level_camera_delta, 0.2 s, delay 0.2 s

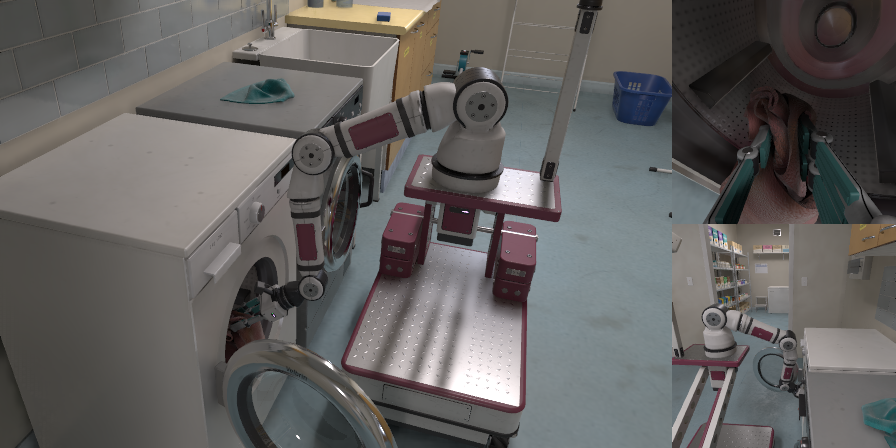R -231 1014 1183, -83 55 2, -7 -14 99, 26. Camera 1435, 2 51 86, 100 -4 0

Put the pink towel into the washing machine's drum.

R435507540505513511492
